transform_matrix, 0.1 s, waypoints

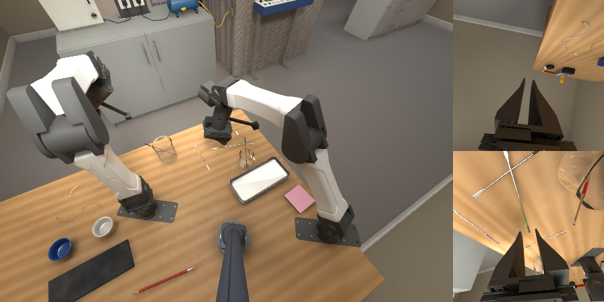R 347 70 875, -6 25 -97, -96 -27 -1, 26. L 255 538 984, -40 74 -54, -87 -49 -3, 14. Camera -89 9 1453, 55 7 -83, 12 -99 0
right matrix: 0.264 -0.963 -0.055 0.347 -0.931 -0.270 0.246 0.070 -0.252 -0.014 -0.968 0.875; gripper: 0.026
left matrix: 0.291 -0.870 -0.399 0.255 -0.458 -0.492 0.740 0.538 -0.840 -0.032 -0.542 0.984; gripper: 0.014

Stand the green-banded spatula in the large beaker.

right matrix: 0.263 -0.963 -0.055 0.348 -0.931 -0.268 0.246 0.069 -0.252 -0.014 -0.968 0.875; gripper: 0.017
left matrix: 0.292 -0.870 -0.398 0.255 -0.458 -0.492 0.740 0.538 -0.840 -0.034 -0.542 0.984
